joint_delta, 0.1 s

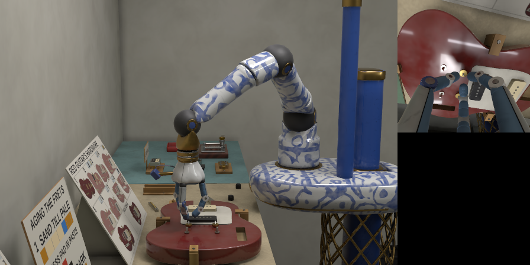R joints -70 49 -37 87 33 56 133, 428 378 93, 0 0 -100, -33 -94 0, 19, tips 0 -18 147, 15 8 147, -15 8 147. Torso joints 592. Base. Camera 387 1869 600, 1 -98 -19, -100 -1 -1

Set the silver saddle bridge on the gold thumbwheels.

R499497498498497506502499t500500500i500501500m499500500 B500500500
